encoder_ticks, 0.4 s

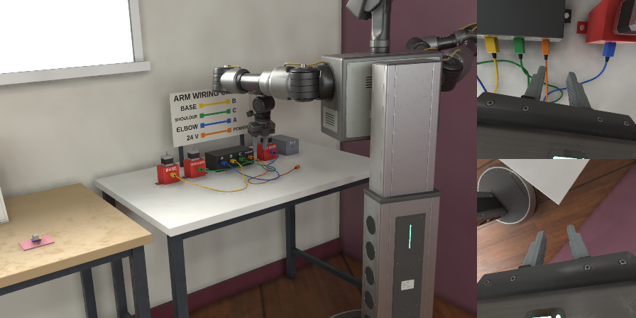R joints 119 55 -114 135 -71 11 99, 401 -308 212, 5 13 -99, 94 -35 0, 36. L joints 90 35 -102 96 -73 -15 160, 588 275 88, 25 4 -97, 18 -98 0, 36. Torso joints 758. Base. Camera -1508 854 636, 94 -22 -26, -24 -97 -4
3404,2679,755,3583,1238,2171,3175,36,3067,2450,893,3135,1215,1875,3869,36,758,0,0,2048

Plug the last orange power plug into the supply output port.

3408,2678,757,3584,1236,2176,3178,36,3049,2459,883,3350,1324,1767,3633,36,756,0,0,2048
